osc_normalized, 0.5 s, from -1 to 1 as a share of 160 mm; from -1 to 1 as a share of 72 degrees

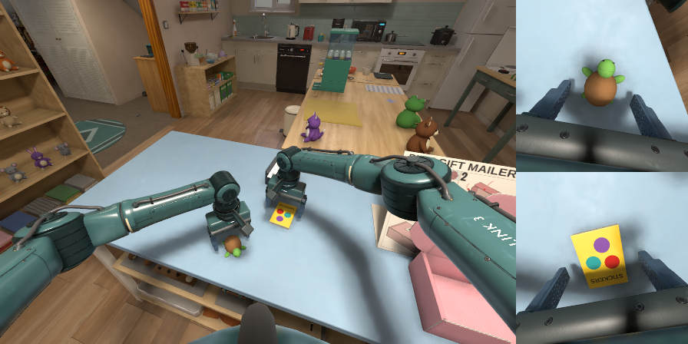R 585 -90 41, 0 0 -100, 41 91 0, 102. L 465 78 42, -3 -1 -100, -44 90 0, 88. Base. Head 0 39. Camera 115 0 583, 78 0 -63, 0 -100 0

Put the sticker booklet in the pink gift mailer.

[0.004, -0.010, -0.166, 0.000, -0.005, 0.007, -0.85, 0.004, -0.008, -0.170, -0.006, 0.001, 0.000, -0.60, 0.000, 0.000, 0.000, 0.000, 0.000]
